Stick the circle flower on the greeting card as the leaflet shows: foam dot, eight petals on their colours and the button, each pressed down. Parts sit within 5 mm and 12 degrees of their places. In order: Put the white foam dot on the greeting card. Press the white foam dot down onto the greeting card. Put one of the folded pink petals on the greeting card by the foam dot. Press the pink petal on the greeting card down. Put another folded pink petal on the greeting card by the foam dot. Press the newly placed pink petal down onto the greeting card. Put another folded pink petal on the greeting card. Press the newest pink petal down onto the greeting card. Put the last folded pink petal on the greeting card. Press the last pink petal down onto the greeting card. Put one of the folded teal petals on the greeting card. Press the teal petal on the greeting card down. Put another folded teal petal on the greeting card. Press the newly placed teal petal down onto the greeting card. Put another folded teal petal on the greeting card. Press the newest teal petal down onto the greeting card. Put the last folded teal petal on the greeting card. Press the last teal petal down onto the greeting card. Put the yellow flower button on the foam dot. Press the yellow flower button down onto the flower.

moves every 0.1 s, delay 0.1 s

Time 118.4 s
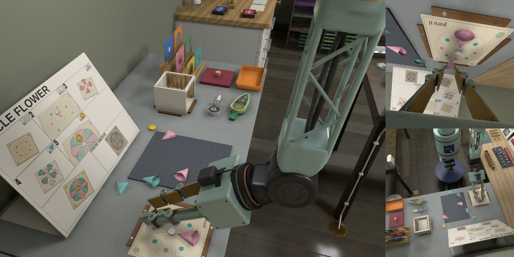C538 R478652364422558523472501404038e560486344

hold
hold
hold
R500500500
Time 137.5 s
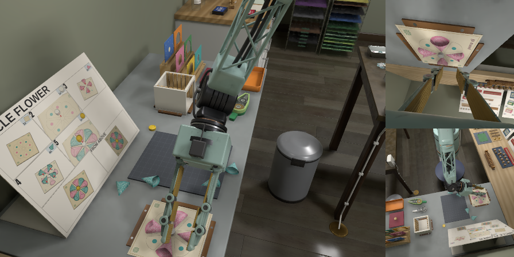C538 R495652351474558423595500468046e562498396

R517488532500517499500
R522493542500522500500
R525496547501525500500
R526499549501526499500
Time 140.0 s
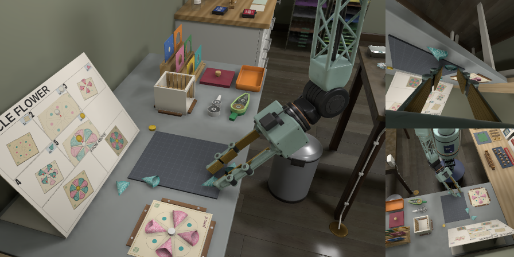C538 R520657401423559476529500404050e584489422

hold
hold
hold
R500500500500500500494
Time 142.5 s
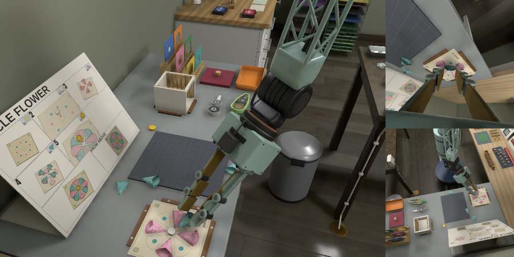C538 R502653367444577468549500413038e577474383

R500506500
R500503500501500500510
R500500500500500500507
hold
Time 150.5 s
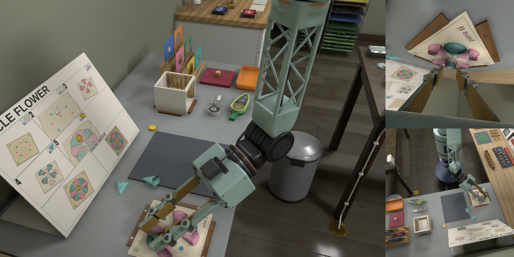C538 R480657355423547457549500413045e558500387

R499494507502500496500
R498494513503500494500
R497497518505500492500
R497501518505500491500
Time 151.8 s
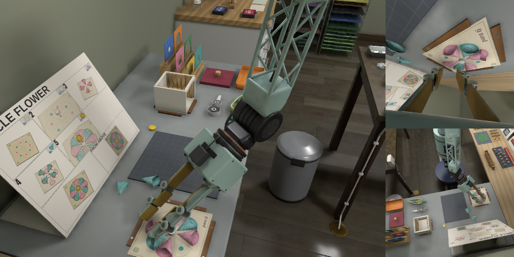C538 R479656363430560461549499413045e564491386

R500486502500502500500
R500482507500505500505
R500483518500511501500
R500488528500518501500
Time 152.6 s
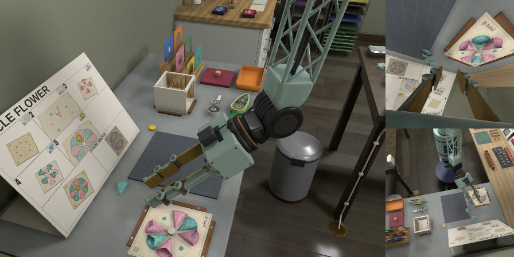C538 R479647381419558490511499401050e569483383

R500502539502527501500
R500502534503525501500
R500502523503519501500
R500501512502511500500
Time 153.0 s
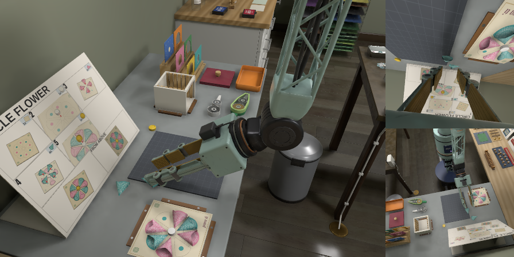C538 R479648397420557520475498403050e566484375

R500501505502506500500
R500500501
hold
hold
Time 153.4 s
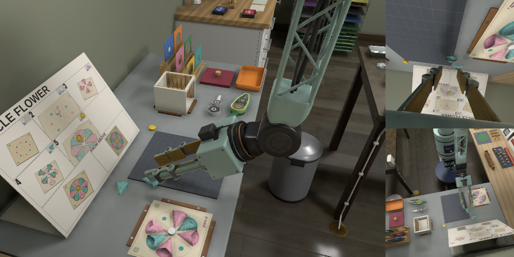C538 R479648398421556524470500405050e565484373

R498508500501502500500
R496517501501503500500
R496521501
R498519501500502501500
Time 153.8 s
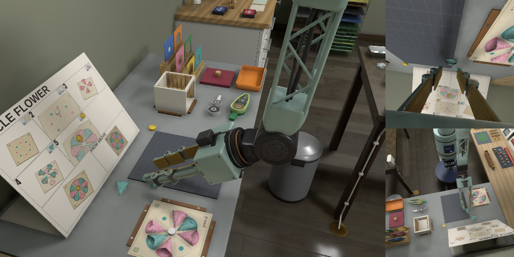C538 R478654399422556527468501405050e560490372

R499512500
R500507499500501500483
hold
R500501500
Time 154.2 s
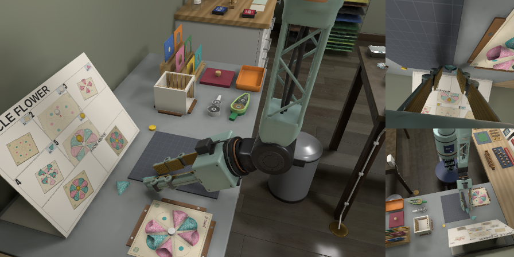C538 R478657399422556528466500406048e558493372

hold
hold
hold
R500500501500500500494
R500497501
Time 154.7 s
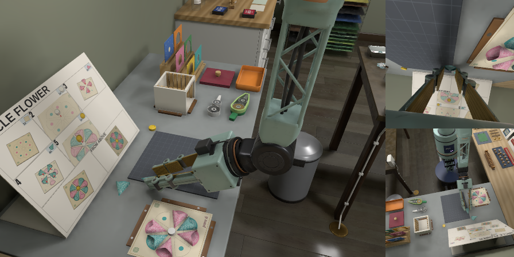C538 R478658399422556528466500406038e558493372

R500492500
R501486496500501499500
R503481491500503499500
R507483480499508497500
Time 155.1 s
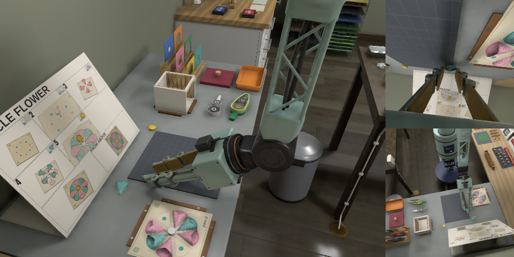C538 R478653398422556529466500406038e561488369

R510487469499514496500
R513492461499517495500
R514496459499518495500
R515499458499518495500
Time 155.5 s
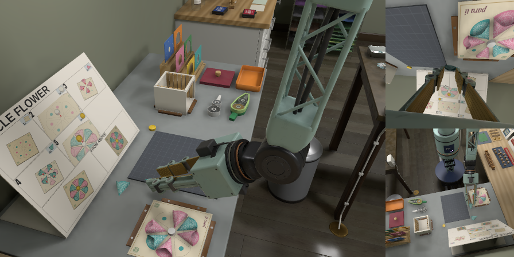C538 R483648384431560540449499414037e564481346

R515500457499519496500
R515500457499519497500
R514501459498518496500
R514502461497517495500
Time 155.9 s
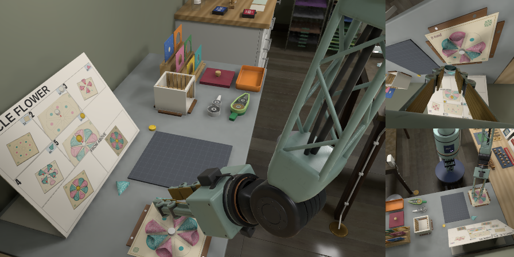C538 R488648368444564553431499428037e565479327

R514503462495516494500
R513505463493515494500
R509505472493512495500
R505504483494507497500
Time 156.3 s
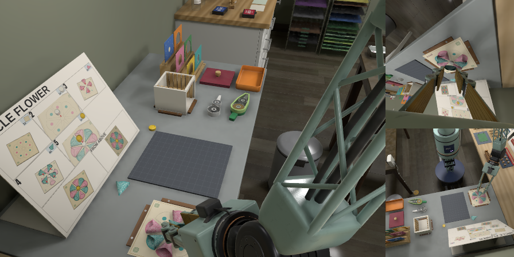C538 R495649350464571560414500448038e569479310

R502502493496503498500
hold
hold
hold
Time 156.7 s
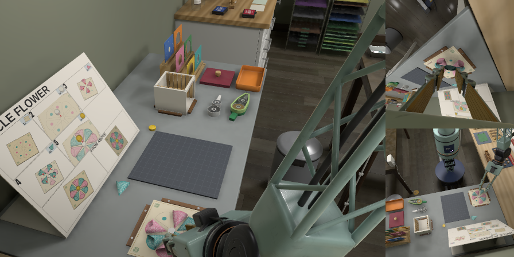C538 R496649347468575558412500452038e569478310

R500506500
R500512500499501500500
R500513500
R500510500
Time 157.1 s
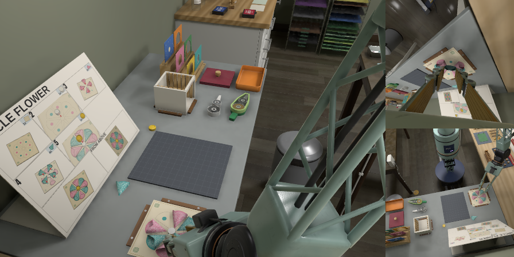C538 R496653348469575558412500453038e567481310

R500506500
R500503500500500499510
R500500500500500499507
R500500500
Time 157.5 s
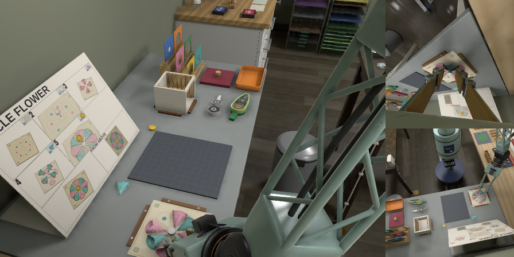C538 R496655348469575558412500453038e566482310

hold
hold
R500499500
R499497499501500501500
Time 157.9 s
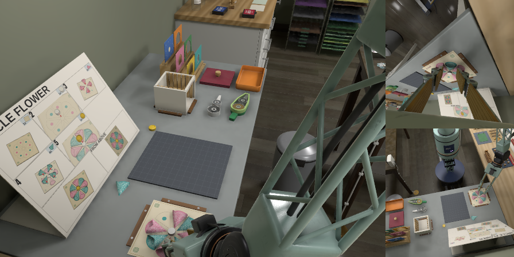C538 R496655348469576558412501453045e566482310

R495497497505500503500
R489498494511500506500
R485502493515500508500
R485504492516500509500
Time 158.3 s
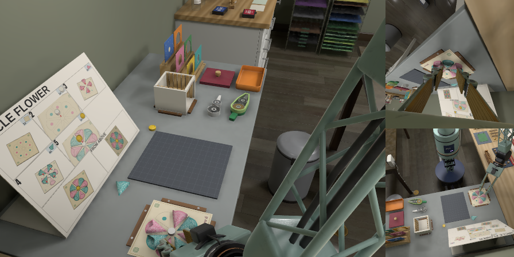C538 R492654346465566567412500453045e563489302

R490505495512500506500
R496505497506499503500
R500505501
R500504500
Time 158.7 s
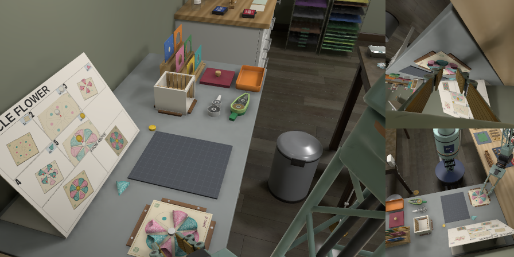C538 R489656345461556573412500453045e559497296

hold
hold
R500499500
R500494500
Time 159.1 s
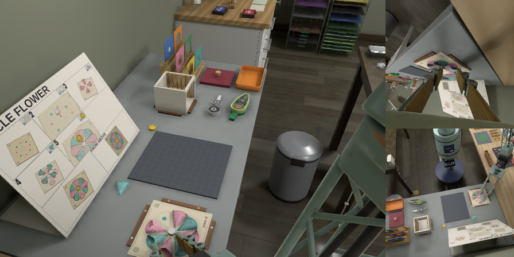C538 R489656344461556573412501453045e559498296

R498486503499501500500
R494481508499503500505
R485484520500507500500
R477489532501510500500
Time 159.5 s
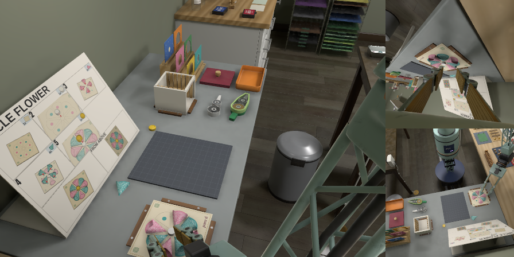C538 R486649349465556575410500457046e561494300

R470494542501513500500
R467496546500515501500
R464499548501515501500
R465500549502514501500
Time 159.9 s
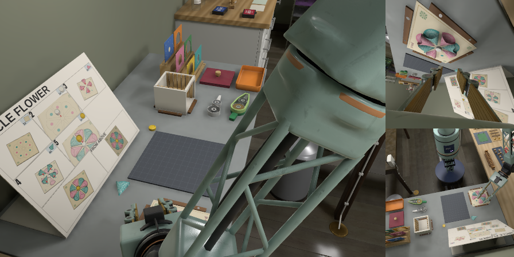C538 R472647368483557581402501479050e552502313

R464502549502514502500
R465502548502514502500
R468503544502512502500
R474504538502509502500
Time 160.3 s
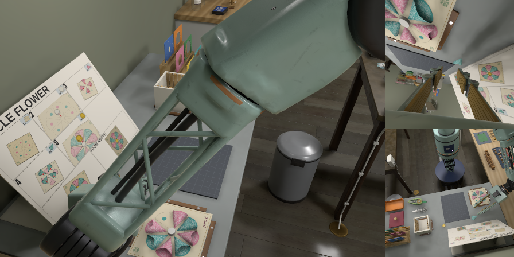C538 R458648388503557582400502502050e541519327

R483503525502505502500
R490502513503501502500
R496500504503499502500
hold
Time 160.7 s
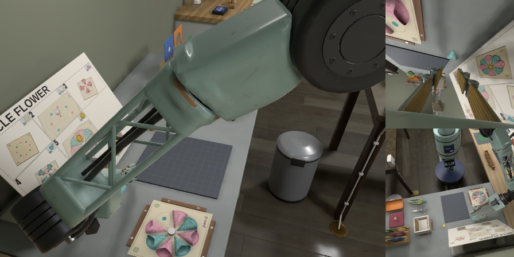C538 R453649396508556583400501509050e537527332

hold
hold
R500508502500499500500
R500517504500498500500
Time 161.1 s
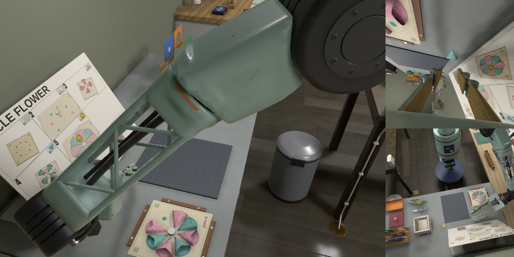C538 R453650396506555583400500508050e537528332

R500521504
R500519502
R500513501500499500500
R500507501500499500483
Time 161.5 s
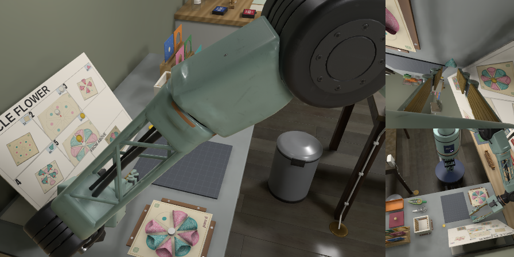C538 R453658397505554584400500506050e535533332

R500501500
hold
hold
hold
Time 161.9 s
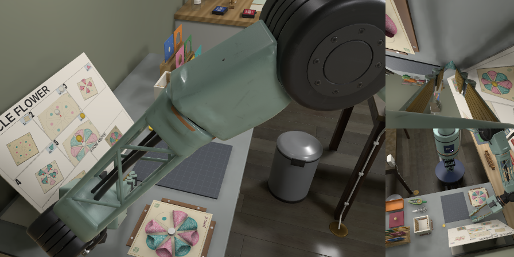C538 R453659397505555584400500506038e535533332

hold
hold
R500497500500500500495
R501492499
R504484497500498500500
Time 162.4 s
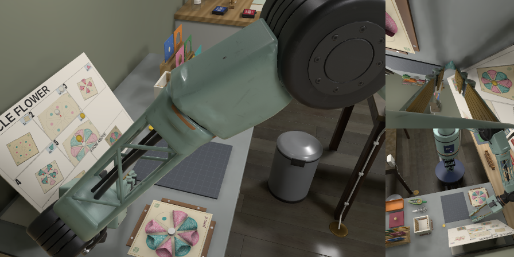C538 R453657397505554584400500505037e536531332

R508479493501496500500
R518481483502491500500
R528486474503486500500
R535491469504483500500
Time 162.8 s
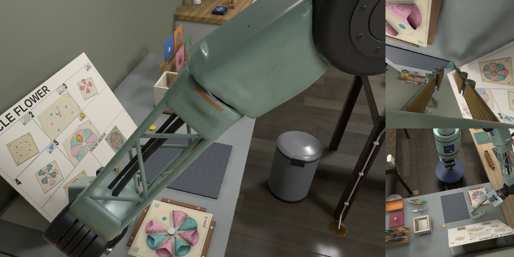C538 R460650390491551585401499490037e543515326

R538497467504483499500
R539501467504483499500
R538504468504484500500
R535506471503485500500
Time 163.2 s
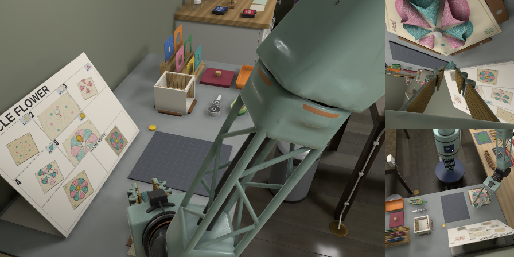C538 R475649377468546583407499464037e550504318

R523507480502490499500
R512505490502496499500
hold
R499501500500501500500
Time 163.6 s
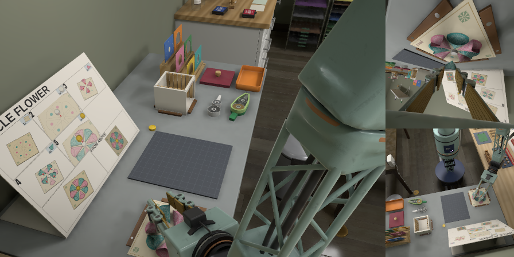C538 R484652370456543579413500451037e553502310

hold
hold
R500506500501499501500
R501511499503497501500
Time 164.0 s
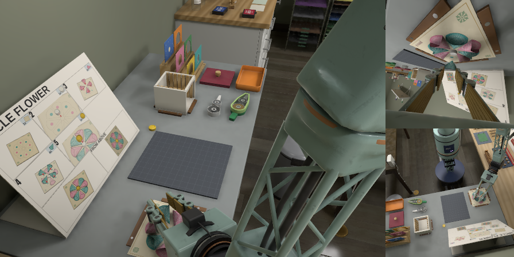C538 R484652370456543579412500452037e553501310

R500512499503497501500
R500510499502498501500
R500506500
R500503500500500500510
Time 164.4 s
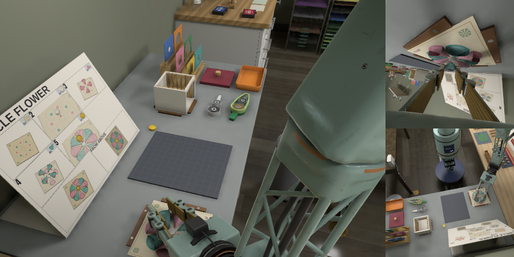C538 R484657369453540579414500449037e549508309

R500501500500500500507
hold
hold
R501499500
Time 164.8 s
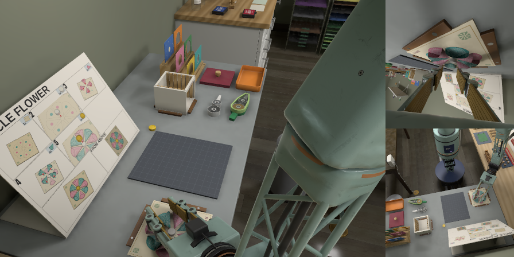C538 R484657369453540579414500449045e549508309

R500498500
R501496501499500500500
R507495502496500498500
R514494502493500496500
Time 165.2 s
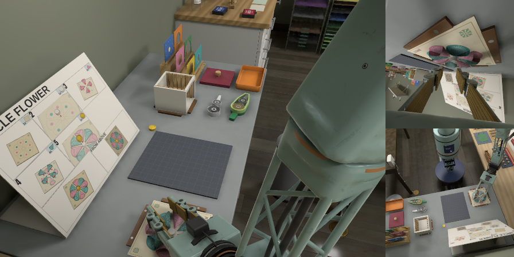C538 R485656370454542578414500449045e551505310

R518496502491500494500
R518501503490500494500
R511504503493500496500
R503505501
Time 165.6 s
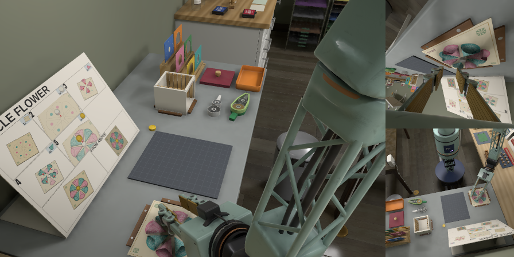C538 R492655371456553572415500448045e555496314

R500506500
R500506500
hold
hold
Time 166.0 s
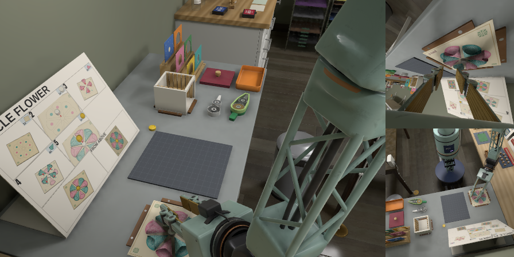C538 R492656371456554572414499448044e555496315

hold
hold
hold
hold
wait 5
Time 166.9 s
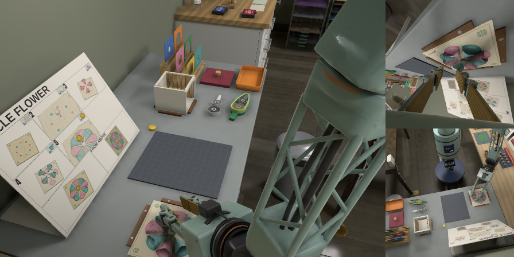C538 R492656371456554572414499448044e555496315

hold
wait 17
R500504501
R500503501
R499503501
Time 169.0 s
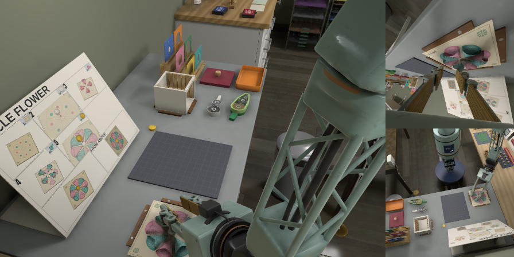C538 R492656371456554572414499448044e555496315

R499503502
R499504503
R499504503
hold
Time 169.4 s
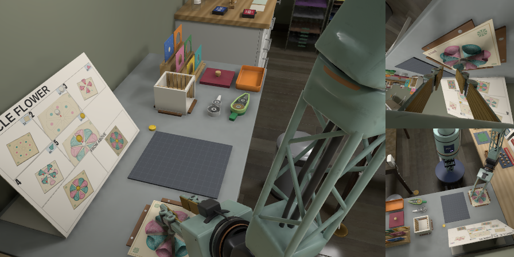C538 R492656371456554572415499448044e556495316

R499505502
hold
R500505502500501498500
hold
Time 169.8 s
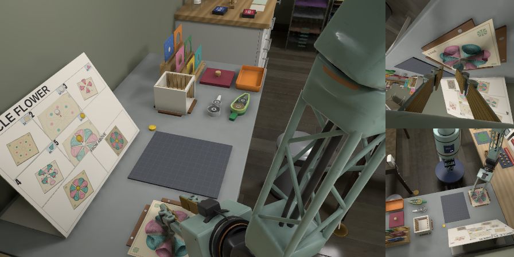C538 R491656371456554571415499448044e555495316

hold
R499504503
R499503503
R499503503
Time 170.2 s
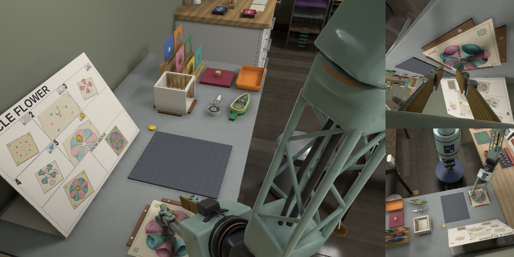C538 R491656371456555571414499448045e556495316

R499502502
R498502503
hold
hold
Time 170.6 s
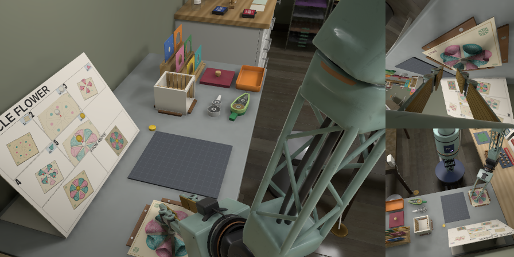C538 R491656372457555571414500448044e556495317

hold
R499502501
R499503501
R499503500
R500504500
hold
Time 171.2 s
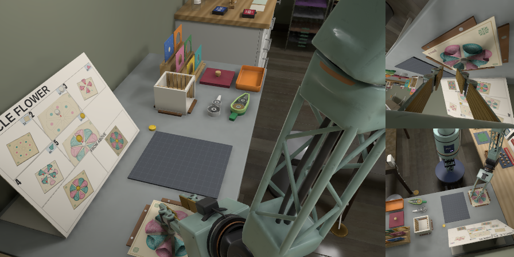C538 R491656372457555572414500449044e555495316

hold
R499499500
R499494501
R499487505500499500500
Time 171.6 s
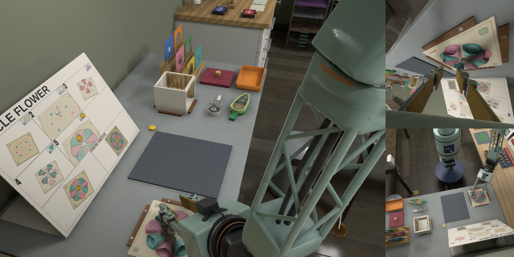C538 R491655372457555572414500449045e556494317

R498483510500498500493
R494484523500496500500
R491488537500493500500
R488493551500491500500
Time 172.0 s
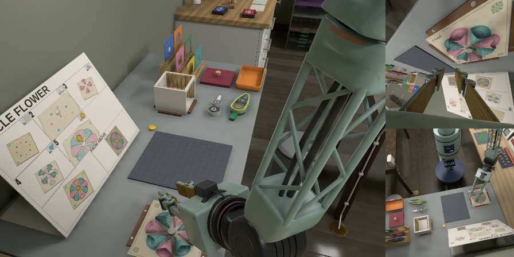C538 R489649382453555569417500444038e559488327

R486496556500489500500
R486499558500489500500
R487500559500489501500
R487500559500488502500
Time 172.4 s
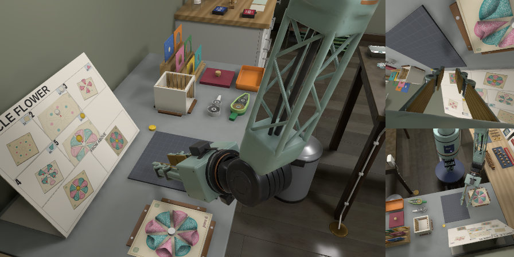C538 R483648406444555562427501432038e559487352

R487500559499488501500
R486500559499488501500
R486500558500488501500
R486501558500488501500
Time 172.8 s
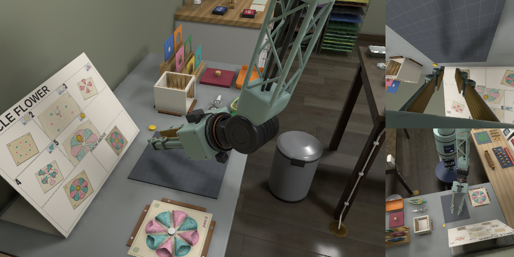C538 R477648432435555552438502421038e563488378

R487501558499488501500
R489501553499489502500
R490502545499490502500
R494503530499493501500
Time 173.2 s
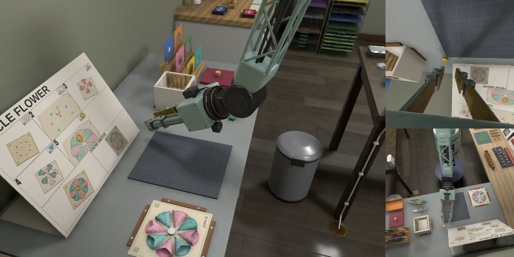C538 R471649454427555542450501413038e569491401

R497502516500496501500
R498500505500498501500
hold
hold
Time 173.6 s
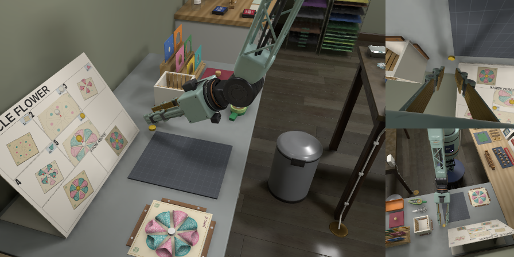C538 R471649459426555539454500411038e571493405

hold
R498509501
R497517502
R497522502
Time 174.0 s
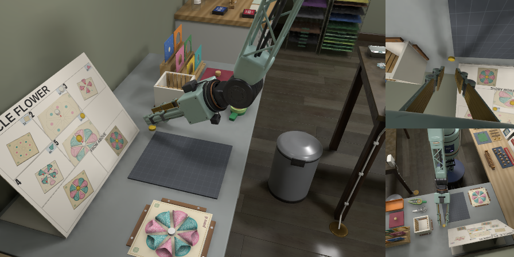C538 R470653459426555539454500411038e569496407

R498520501
R498513501
R499507500500500500484
hold
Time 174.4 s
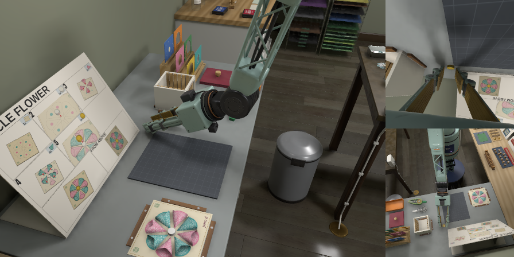C538 R469659459426554539454500411036e566501408

hold
hold
hold
R500497501500500500497
R501492500
